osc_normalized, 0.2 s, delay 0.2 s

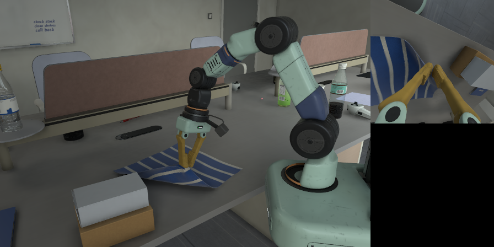R 351 -65 106, 18 18 -97, 62 74 25, 2. Camera 212 584 471, 19 -91 -36, -98 -19 -4

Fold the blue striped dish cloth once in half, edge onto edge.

[-0.099, -0.184, 0.086, 0.094, -0.100, 0.033, 0.90]
